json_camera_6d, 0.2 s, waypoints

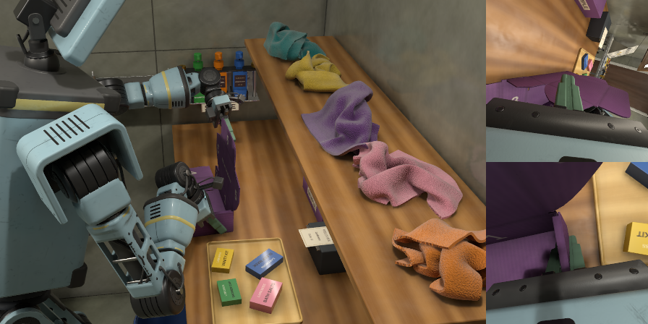R -60 176 1504, 54 65 53, 22 49 -84, 9. L -35 -70 1668, 34 87 -36, 14 -43 -89, 0. Base. Camera 937, 1 -86 -51
{"right": {"position": [-0.060, 0.176, 1.504], "rotation": [0.809, -0.575, -0.123, 0.224, 0.495, -0.839], "gripper": 0.009}, "left": {"position": [-0.035, -0.070, 1.668], "rotation": [0.930, -0.251, 0.267, 0.142, -0.425, -0.894], "gripper": 0.000}, "base": [0.000, 0.000, 0.000]}

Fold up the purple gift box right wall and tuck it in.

{"right": {"position": [-0.058, 0.180, 1.504], "rotation": [0.789, -0.599, -0.136, 0.225, 0.489, -0.843], "gripper": 0.024}, "left": {"position": [-0.046, -0.064, 1.660], "rotation": [0.933, -0.247, 0.260, 0.137, -0.425, -0.895], "gripper": 0.002}, "base": [0.000, 0.000, 0.000]}
